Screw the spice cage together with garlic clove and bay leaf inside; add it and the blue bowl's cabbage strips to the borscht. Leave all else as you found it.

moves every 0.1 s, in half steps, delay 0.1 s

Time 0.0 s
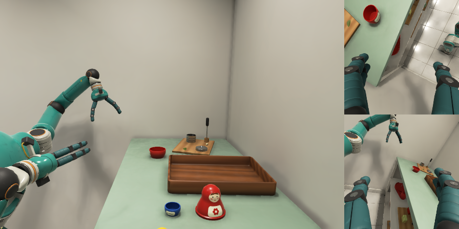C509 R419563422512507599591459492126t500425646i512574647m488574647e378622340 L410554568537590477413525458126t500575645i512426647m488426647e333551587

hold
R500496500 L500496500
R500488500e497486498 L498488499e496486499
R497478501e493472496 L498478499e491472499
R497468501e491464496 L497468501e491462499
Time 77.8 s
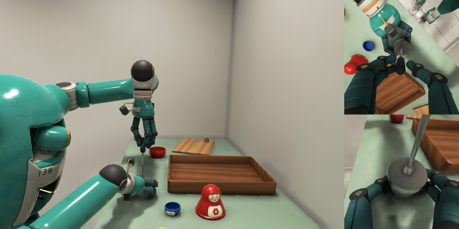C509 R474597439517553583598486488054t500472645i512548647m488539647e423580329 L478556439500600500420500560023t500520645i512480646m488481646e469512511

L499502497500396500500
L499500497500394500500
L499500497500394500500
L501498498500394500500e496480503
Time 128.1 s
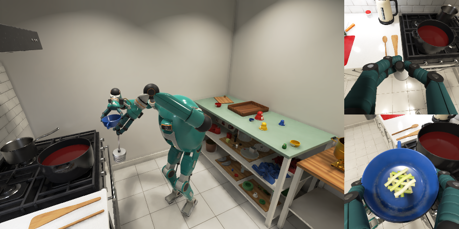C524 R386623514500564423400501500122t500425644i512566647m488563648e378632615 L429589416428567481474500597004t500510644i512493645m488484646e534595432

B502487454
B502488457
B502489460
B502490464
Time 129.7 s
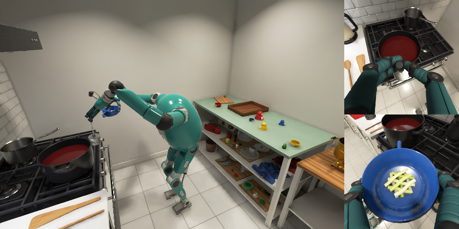C524 R369623559478564426404500529122t500425644i512566647m488563648e391632660 L383590452426567502503500600004t500510644i512493645m488485646e484595439

hold
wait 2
B501501500
B504504499
Rt500524507i500470503m500469502 B508509499
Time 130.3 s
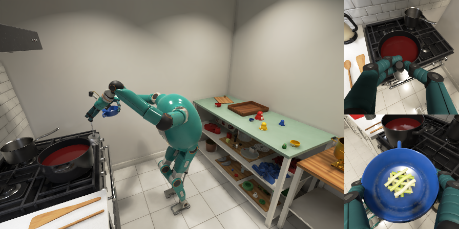C524 R369623559478564426404500529122t500425644i512566647m488563648e391632659 L383589452426567502503500600004t500510644i512493645m488485646e484595438

B513515498
B518520497
B523524497
B527528497
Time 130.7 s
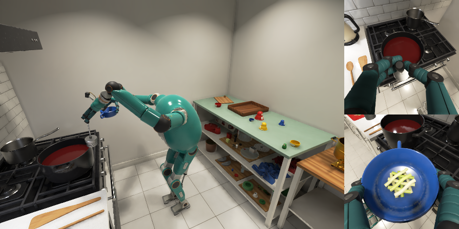C524 R366623551478564426404500529122t500425644i512566647m488562648e388632650 L379589444426567502503500600004t500510644i512493645m488485646e479595428

B529531496
B531533495
B533535495
B533536495
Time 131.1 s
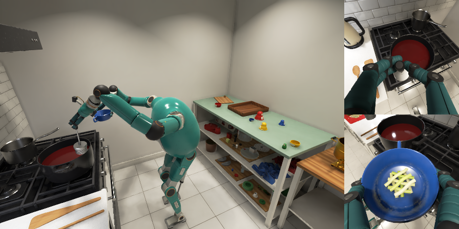C524 R360623536477564427405500530122t500425644i512566647m488562648e384632637 L372589430426567503504500600004t500510644i512493645m488485646e473595414

B534536495
B533535495
B531533495
B529531496
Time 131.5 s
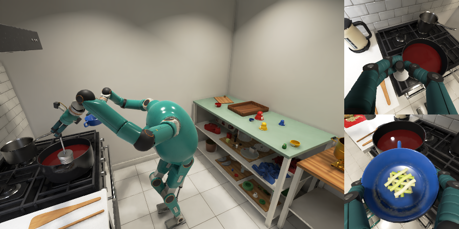C524 R352623518476564427405500532122t500425644i512566647m488562648e378632619 L363589411426567504506500600004t500510644i512493645m488485646e463595395

B526528497
B522524497
B518519497
B514515498
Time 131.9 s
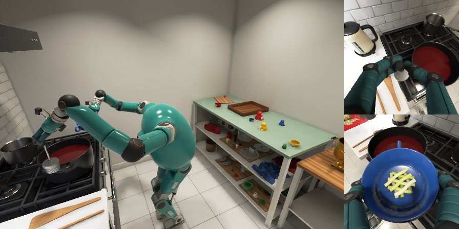C524 R346623503475564428406500533122t500425644i512566647m488562648e373632604 L355590396426567505507500600004t500510644i512493645m488485646e456595379

B509510499
B504504499
hold
hold
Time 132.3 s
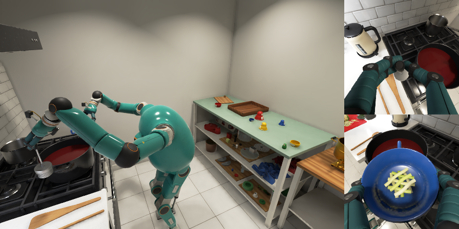C524 R343623498475564428406500533122t500425644i512566647m488562648e371632599 L352590391426567506508500600004t500510644i512493645m488485646e453595373

hold
hold
hold
hold
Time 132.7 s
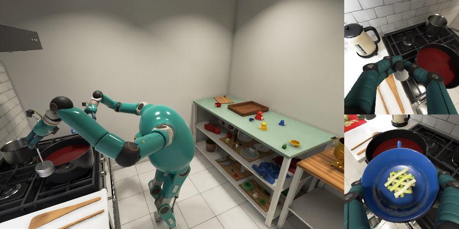C524 R343623499475564428406500533122t500425644i512566647m488562648e371632599 L352589392426567506508500600004t500510644i512493645m488485646e453595373

hold
hold
hold
L496500508
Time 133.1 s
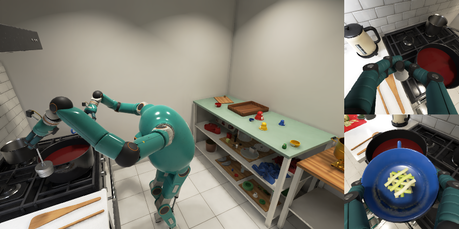C524 R343623499475564428406500533122t500425644i512566647m488562648e371632599 L352589392426567506508500600004t500510644i512493645m488485646e453595373

L490500521
L481502537
L471504551499500498500
L461506565496500498500
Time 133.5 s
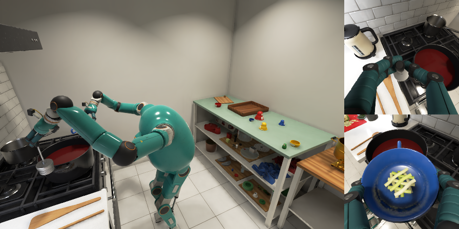C524 R343623499475564428406500533122t500425644i512566647m488562648e371632599 L349590397426567506507500600004t500510644i512493645m488485646e450595375

L455506576
L452506586497500499500
L450506587497500499500
L450506587497500499500
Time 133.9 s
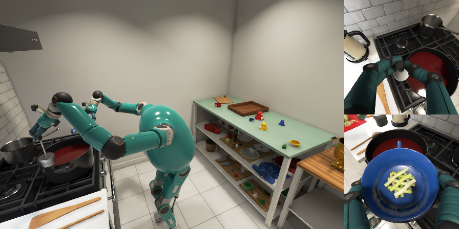C524 R343623499475564428406500533122t500425644i512566647m488562648e371632599 L339592414427568504508502600004t500510644i512493645m488485646e438593382

L452510583497500499500
L460520573
L467528558499500498500
L476542543t500480490m500529484
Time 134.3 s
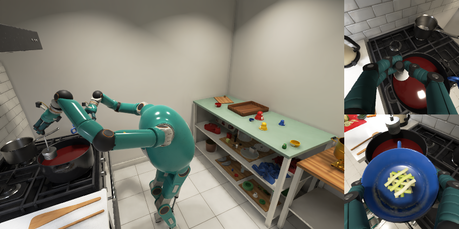C524 R343623499475564428406500533122t500425644i512566647m488562648e371632599 L329595431428569503508504600004t500510644i512493645m488485646e426592393

L484552530
L493566514
L498572504
L502576499
